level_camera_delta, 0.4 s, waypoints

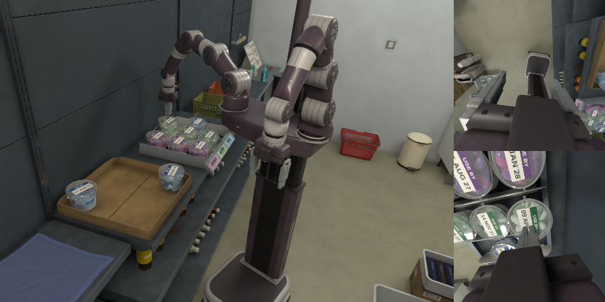R -262 735 1708, 1 100 -1, -95 1 30, 3. L 174 563 864, 0 100 0, -79 0 61, 94. Base. Camera 905, 4 49 87, 100 -9 0

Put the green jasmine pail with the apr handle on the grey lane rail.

R500504500500500500497 L501500500500500500500 B500500500
